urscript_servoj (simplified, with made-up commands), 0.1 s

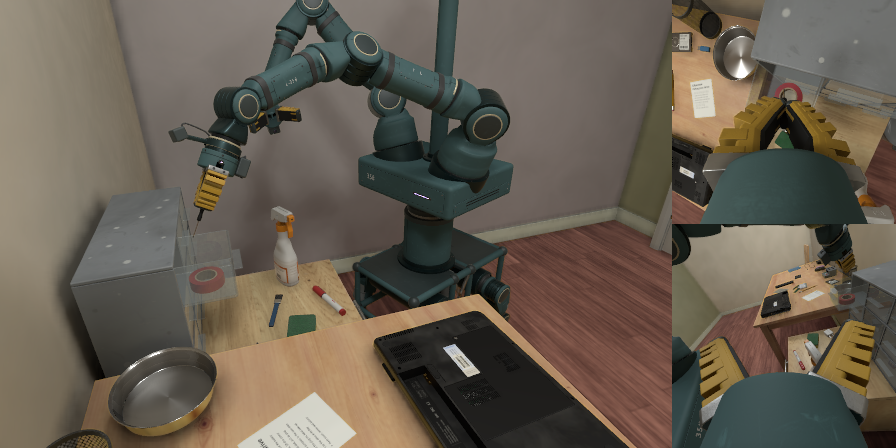R joints 34 20 6 125 69 74 38, 460 -194 1017, 32 94 -7, 93 -33 -14, 87. L joints -41 74 -69 61 41 42 156, 789 86 965, 55 16 -82, -18 -94 -30, 0. Torso joints 28. Camera 1029 819 1275, -54 -72 -45, -79 61 -4
right: servoj([0.5849, 0.3556, 0.0963, 2.1774, 1.2045, 1.2963, 0.6548])
right: rq_move(1)
left: servoj([-0.7162, 1.2852, -1.2114, 1.0637, 0.7162, 0.7254, 2.7149])
left: rq_move(255)
set_torso([0.028])

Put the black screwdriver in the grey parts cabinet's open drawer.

left: servoj([-0.7095, 1.2900, -1.2095, 1.0562, 0.7173, 0.7254, 2.7165])
